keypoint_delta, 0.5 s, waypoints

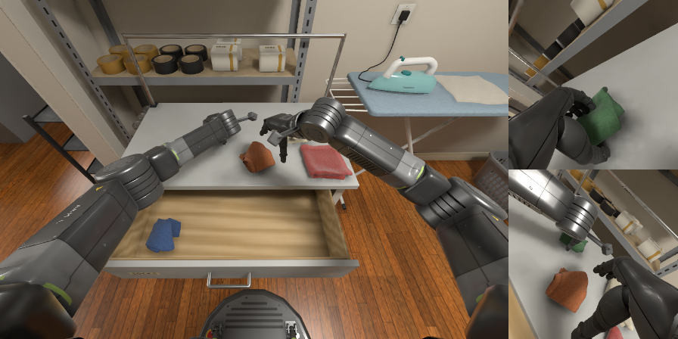R 58 427 447, -9 98 15, -49 -18 85, 96, tips 16 -12 123, 21 104 125, 4 106 125, -13 107 121, -28 104 103. L -141 540 627, -13 97 23, 44 26 -86, 67, tips 15 -6 124, 21 -89 126, 4 -88 126, -12 -89 121, -28 -91 109. Base. Head 0 49. Camera 1387, 0 77 63, 100 0 0

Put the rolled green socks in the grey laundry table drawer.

R500500500t500500500i500502500m500500500r500500500l500501500 L498500502496497507506505488t500494500i500505500m500505500r500506500l500506500 B500500500
